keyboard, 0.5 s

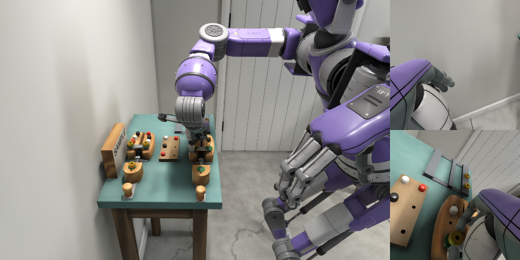R -1 519 736, 0 100 -1, 25 1 97, 14, tips 17 27 106, 18 67 108, 7 44 67, -10 41 60. L 172 241 266, 1 100 0, 99 -1 17, 96, tips 15 12 123, 21 -106 124, 4 -106 125, -13 -107 122. Base. Camera 573, 0 52 85, 100 0 0

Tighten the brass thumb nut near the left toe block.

R> a1 f1 w3 q58 x1 middle 0 1 5 ring 0 0 4
